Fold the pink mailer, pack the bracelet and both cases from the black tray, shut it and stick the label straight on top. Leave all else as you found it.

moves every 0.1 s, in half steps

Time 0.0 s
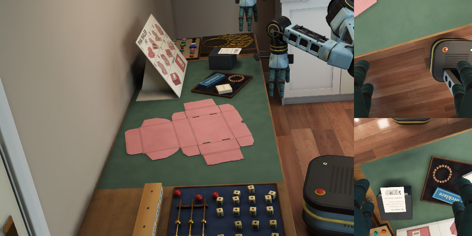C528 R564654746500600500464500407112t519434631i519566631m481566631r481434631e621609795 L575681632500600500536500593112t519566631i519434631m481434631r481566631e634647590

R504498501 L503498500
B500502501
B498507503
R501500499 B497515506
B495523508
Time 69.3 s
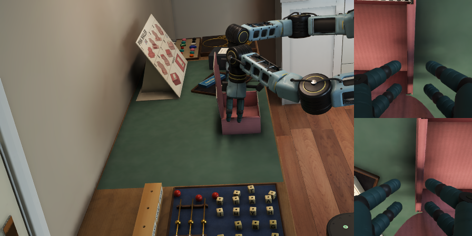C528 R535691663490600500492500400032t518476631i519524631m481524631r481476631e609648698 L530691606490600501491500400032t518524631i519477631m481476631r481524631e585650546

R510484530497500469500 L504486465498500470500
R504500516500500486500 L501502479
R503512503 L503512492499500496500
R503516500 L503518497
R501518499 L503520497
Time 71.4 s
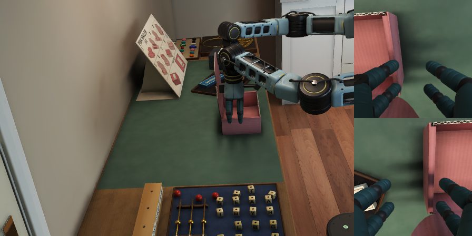C528 R536689666501600499483499401066t518463631i519545632m481544632r481464631e607645695 L531687597499600503479502402035t518524631i519473633m481474632r481524631e584648541

R528464491503578500500i500494499m500495499 L538438357510588510500i500502498
R528478491501590499500i500493499m500492499 L539446347511598508500i500502498e530488336
R528486494501596499500m500494500 L536452344511602508500
R527488496500598500500 L536454344513602507500i500501500
R528486494500598500500 L536452344513602507500
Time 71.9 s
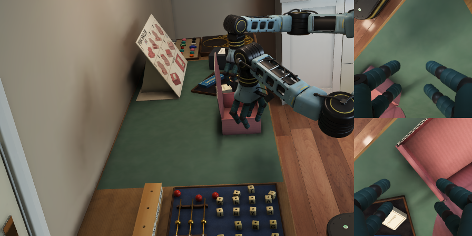C528 R542684665500600500426500433060t518462631i519538631m481539631r481463631e609645698 L538675565497599514420506440033t518524631i519476631m481476631r481524631e590647506

R528486494500598500500e510496513 L535454354510596507500e560480402
R528486494500596500500 L531462375509580506500e556474421
R525488494500588500500 L524472408506558506500e542478446
R523490497500574500500 L514484449503532503500e520484474
R516492499499554499500
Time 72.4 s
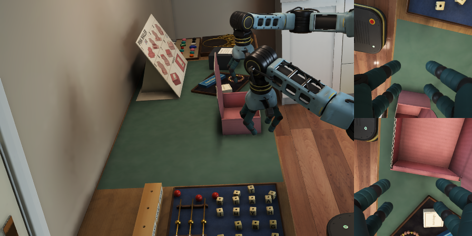C528 R547681663500600500400500496060t518462631i519538631m481538631r481463631e612644701 L544667541501598521400503491032t518524631i519476631m481476631r481524631e601643489

R508496500499530499500
R506498500
L503498500500500500500
hold
hold
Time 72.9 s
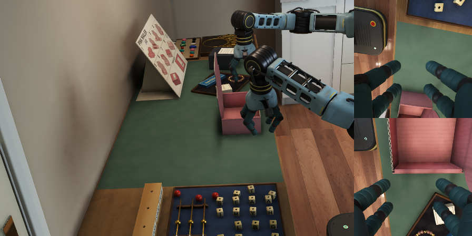C528 R548680663500600500400500509060t518462631i519538631m481538631r481463631e612645701 L544667540502598521400504493032t518524631i519476631m481476631r481524631e602642489

hold
R501500501
R503500503 L501502499
R504500504
hold
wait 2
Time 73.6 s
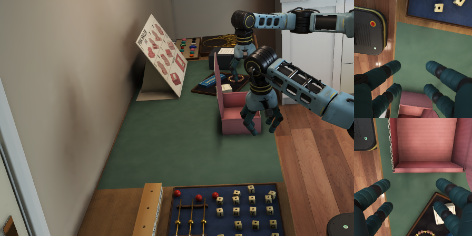C528 R549680664500600500400500509060t518462631i519538631m481538631r481463631e612645702 L544667540502598521400504493032t518524631i519476631m481476631r481524631e602643489

B500498500
B502490500
B504476499
B507461498
L501496513 B509449498
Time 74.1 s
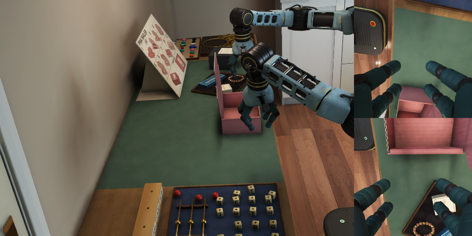C528 R548680675500600500400500510060t518462631i519538631m481538631r481463631e612645711 L543668552502598522400504493032t518524631i519476631m481476631r481524631e600643498

B510443497
B509442497
B509447498
B508455498
R503498494 B506467498
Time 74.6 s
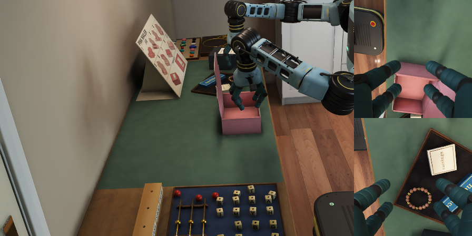C528 R546681706500600499401500511060t518462631i519538631m481538631r481463631e610645741 L540667583502598521400504494032t518524631i519476631m481476631r481524631e597643528

B503482499
hold
hold
hold
hold
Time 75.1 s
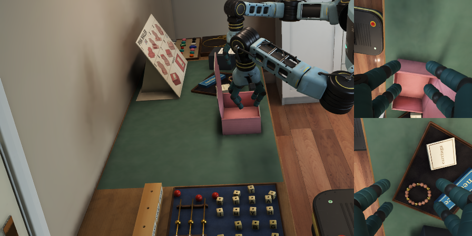C528 R546680707500600500401500510060t518462631i519538631m481538631r481463631e610645745 L540668584502598521400504494032t518524631i519476631m481476631r481524631e597643532

hold
hold
hold
hold
R472506520500524500500
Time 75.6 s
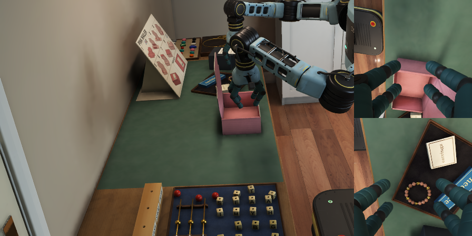C528 R546681708500600500401500511060t518462631i519538631m481538631r481463631e610645746 L539667584502598521400504494032t518524631i519476631m481476631r481524631e597643533

R439516544500550500500
R408526564500572500500
R398528571501582501500
R407526565503576503500
R425520553503562503500
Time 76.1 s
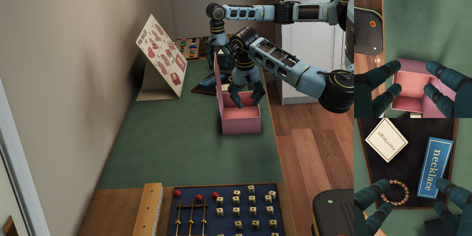C528 R528686720501600499417502556060t518462631i519538631m481538631r481463631e602644736 L539668585502598521400504494032t518524631i519476631m481476631r481524631e597643533

R453512533503538503500
R480504517503520503500
hold
hold
hold
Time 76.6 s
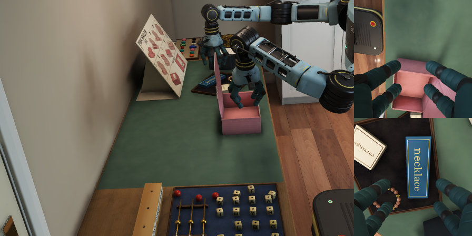C528 R522687725500600500428500569060t518462631i519538631m481538631r481463631e598643730 L539667585502598521400504494032t518524631i519476631m481476631r481524631e597643532

R499510504
R497524508
R496538510
R497546508
R500550506501500501500
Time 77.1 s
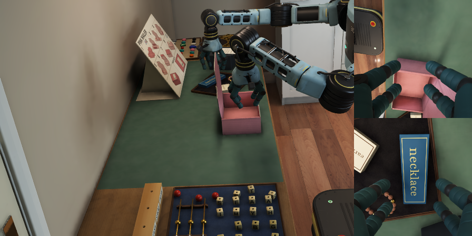C528 R521694726500600500428500569060t518462631i519538631m481538631r481463631e597645729 L539667585502598521400504494032t518524631i519476631m481476631r481524631e597643532

R503552503
R504550501
R503544500
R503534500
R503524500
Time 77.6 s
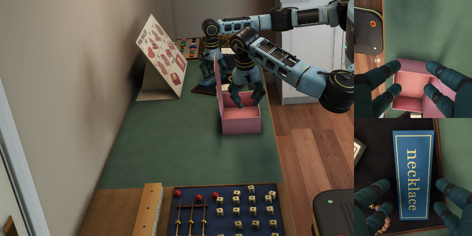C528 R521704727500600501428499569060t518462631i519538631m481538631r481463631e598649728 L539667585502598521400504494032t518524631i519476631m481476631r481524631e597643532

hold
hold
R503500500
Rt500505500i500495500m500495500r500505500
hold
Rt500505500i500495500m500495500r500505500
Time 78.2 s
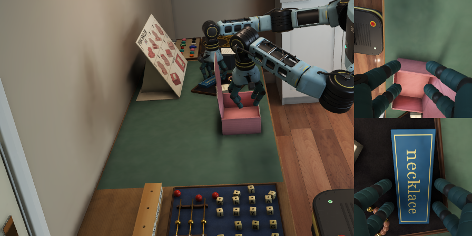C528 R521705727500600501428499569053t518466631i519535631m481535631r481465631e598650728 L539667585502598521400504494032t518524631i519476631m481476631r481524631e597643532

Rt500505500i500495500m500495500r500505500
Rt500505500i500495500m500495500r500505500
Rt500505500i500495500m500495500r500505500
Rt501500500i500500501m500499500r500501500
Rt500504499i500494499m500493499r500506499
Rt500508498i500487497m500487497r500512497
Rt500512497i500481495m500482495r500517496
Ri500483496r500517496
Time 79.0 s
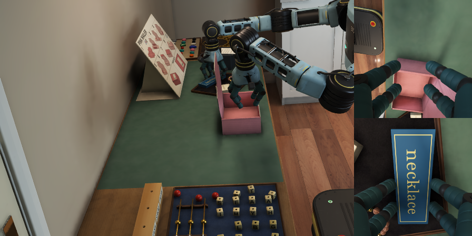C528 R521705727500600501428499569042t518471631i519530631m481529631r481471631e598650728 L539667585502598521400504494032t518524631i519476631m481476631r481524631e597643532

hold
Rt500510498m500484496
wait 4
R506496500
hold
hold
hold
R503484500
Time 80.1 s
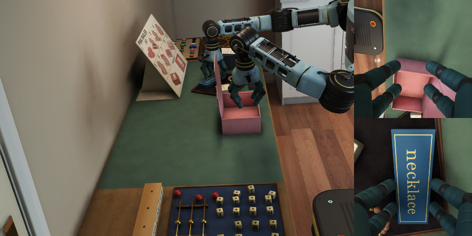C528 R521705727500600501428499569042t519471631i519530631m481529631r481471631e598650729 L539667585502598521400504494032t518524631i519476631m481476631r481524631e597643532

R503466497
R508440491499496501500e499472510
R517422477500490500500
R534422455500478500500
R551436429500464500500
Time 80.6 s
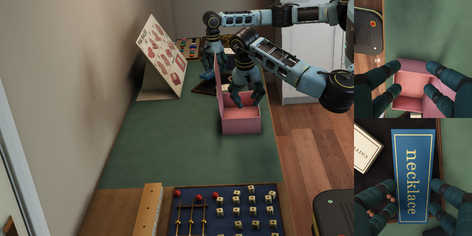C528 R522695724499600501426499567042t519471631i519530631m481529631r481471631e599646732 L539667585502598521400504494032t518524631i519476631m481476631r481524631e597642532

R566456405499452499500
R576470389499446499500
R579478381499442499500
R580480377499442499500e500504500
R570484375500446497500
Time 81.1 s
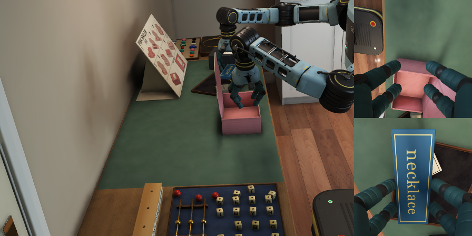C528 R538685699498600501405498531042t519471631i519530631m481529631r481471631e603647738 L539667585502598521400504494032t518524631i519476631m481476631r481524631e597642532

R557488371500456497500
R536494364499470499500
R516498359497482497500
R499500356
R492502354
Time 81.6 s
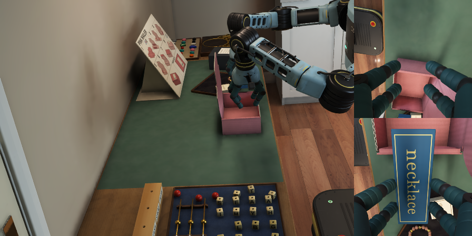C528 R545684670500600500400500509042t519471631i519530631m481529631r481471631e595647724 L539667585502598521400504494032t518524631i519476631m481476631r481524631e597643533

R491502356499500501500e463486384
R491502359
R492502374
R494502398
R497502438
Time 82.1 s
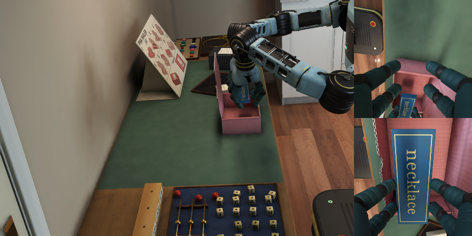C528 R542685642500600501400500509042t519471631i519530631m481529631r481471631e589645699 L539668584502598521400504494032t518524631i519476631m481476631r481524631e596643533

hold
hold
hold
hold
hold
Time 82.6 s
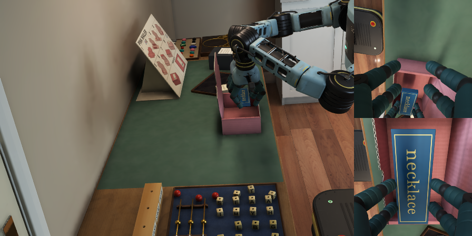C528 R542685637499600500400499509042t519471631i519530631m481529631r481471631e589644696 L539667584502598521400504494032t518524631i519476631m481476631r481524631e596643533

hold
hold
R501498504
hold
hold
hold
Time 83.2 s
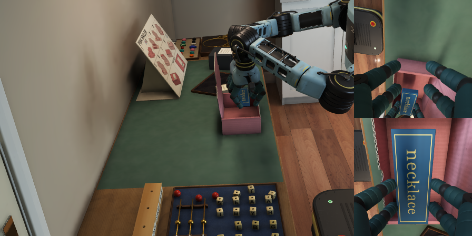C528 R542685637499600500400499509042t519471631i519530631m481529631r481471631e589644696 L539667584502598521400504494032t518524631i519476631m481476631r481524631e596643533

R499526501
R496554501
R492576500
R490578501500500500500
R490570501
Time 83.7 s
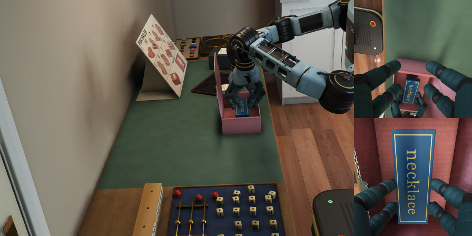C528 R540698637500600500400500509042t519471631i519530631m481529631r481471631e590649695 L539668584502598521400504494032t518524631i519476631m481476631r481524631e596643533

R492558503
R496542504500500500500
R500530503t500507498i501488497m501488497r501512497
R501516501t500502499i500496499m500496499r500504499
Rt500499500i500501500m500501500r500499500
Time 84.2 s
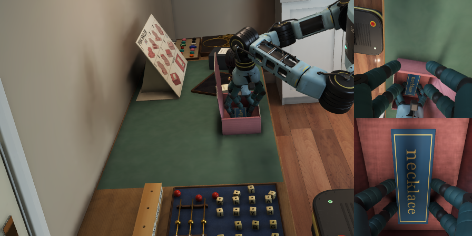C528 R538706637500600500400500509044t519471630i519530631m481530631r481470631e591653693 L539667584502598521400504494032t518524631i519476631m481476631r481524631e596643533

Rt500497500i500503500m500503500r500497500
Rt500495500i500505500m500505500r500495500
Rt500496500
hold
hold
Rt500499500
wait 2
